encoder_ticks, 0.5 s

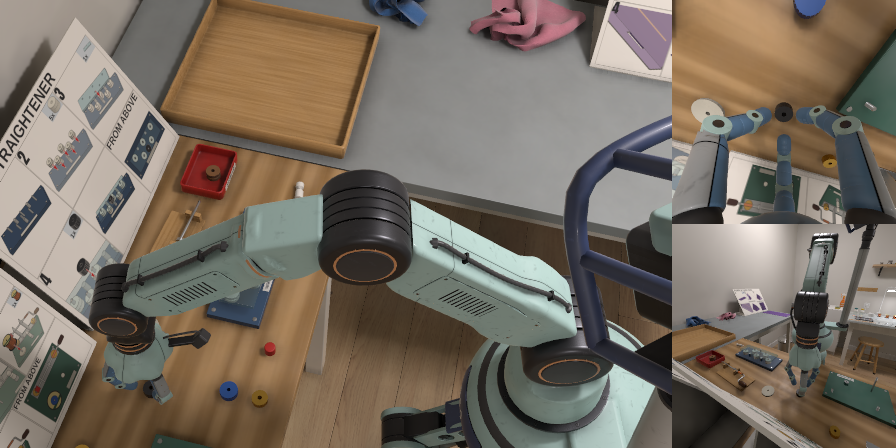R joints 1 34 84 1 52 -71, 548 -14 42, 1 0 -100, 36 93 1, 33, tips 0 -25 146, 21 12 147, -21 12 146. Torso joints 209. Base. Camera 327 500 1242, -5 -55 -83, -100 2 4
2065,2432,3002,2055,2637,1241,33,0,-25,146,21,12,147,-21,12,146,209,0,0,2048

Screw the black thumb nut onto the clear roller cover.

2065,2457,3009,2055,2605,1241,33,0,-25,146,21,12,147,-22,13,147,209,0,0,2048
